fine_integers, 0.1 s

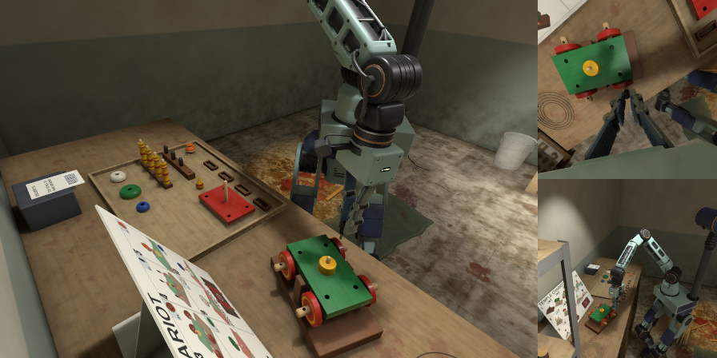R 470 -47 136, 1 -2 -100, -87 -49 1, 12. Base. Camera 935 -157 535, -82 -9 -56, -14 99 4
47033,-4713,13555,26987,-15762,254,1223,0,0,0

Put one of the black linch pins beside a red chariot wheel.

47118,-4660,12755,27073,-15783,328,0,1,4,0
